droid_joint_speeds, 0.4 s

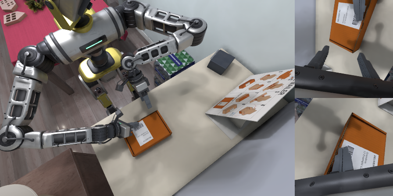R joints 71 45 -96 106 97 -35 -77, 411 -30 89, 6 71 -70, 80 39 46, 0. L joints 92 30 -97 136 53 -92 12, 378 63 199, 57 -5 -82, -82 7 -57, 70. Torso joints 415. Base. Camera 611 -49 800, -37 20 -91, 57 82 -5

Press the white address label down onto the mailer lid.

[0.18, 0.07, -0.02, 0.12, 0.10, -0.06, 0.07, 0.64, 0.00, 0.00, 0.00, 0.01, 0.00, -0.01, 0.01, 0.36, -0.001, 0.000, 0.000, 0.000]
